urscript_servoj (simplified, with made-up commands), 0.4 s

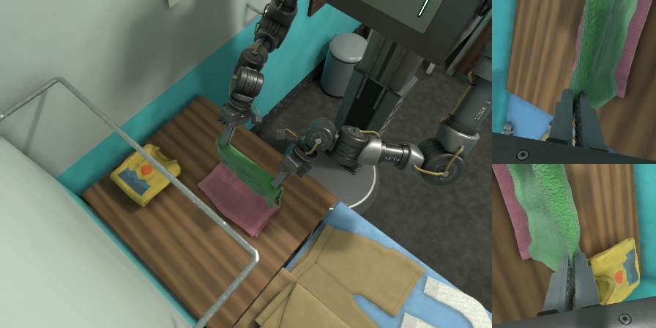R joints 8 15 -20 107 -20 -73 -48, 541 -193 965, 59 6 -80, 80 2 59, 5. L joints 27 13 -57 99 -13 -74 -18, 535 25 965, 59 -15 -79, -81 -2 -59, 5. Torso joints 945. Base. Camera 881 259 1882, -32 -33 -89, -70 71 -2
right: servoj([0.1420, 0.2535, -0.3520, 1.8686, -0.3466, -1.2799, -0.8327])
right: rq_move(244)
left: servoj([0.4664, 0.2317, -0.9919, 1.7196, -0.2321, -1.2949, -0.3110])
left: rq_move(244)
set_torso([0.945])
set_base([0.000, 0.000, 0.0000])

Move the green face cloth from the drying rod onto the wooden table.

right: servoj([0.1302, 0.2407, -0.3339, 1.8232, -0.3716, -1.2678, -0.8336])
right: rq_move(255)
left: servoj([0.4365, 0.2097, -0.9615, 1.6729, -0.2605, -1.2737, -0.3158])
left: rq_move(255)
set_base([0.000, 0.000, -0.0001])
